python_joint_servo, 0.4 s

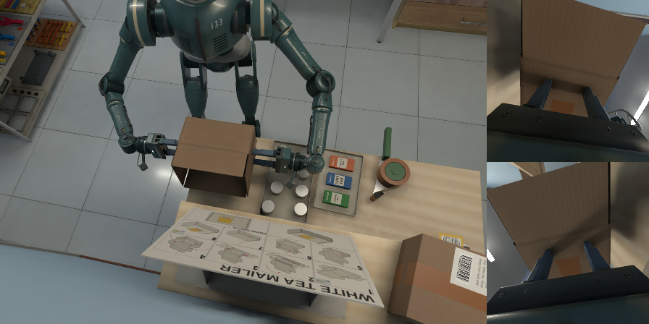R joints 29 38 -33 93 -49 57 3, 482 -80 163, 11 99 0, 13 -1 -99, 59. L joints 55 42 -57 57 -26 89 -14, 518 189 166, -15 -99 -1, -13 1 99, 60. Torso joints 349. Base. Camera 947 227 1228, -36 -7 -93, -2 100 -7
right.servo_j([0.513, 0.667, -0.582, 1.615, -0.851, 0.987, 0.044])
right.gripper.move(0.059)
left.servo_j([0.963, 0.739, -1.000, 1.003, -0.450, 1.557, -0.251])
left.gripper.move(0.060)
torso.move(0.349)
base.move(0.000, 0.000, 0.000)

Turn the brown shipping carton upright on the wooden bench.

right.servo_j([0.550, 0.624, -0.567, 1.577, -0.953, 1.087, -0.303])
left.servo_j([1.002, 0.649, -0.953, 0.889, -0.560, 1.676, -0.651])
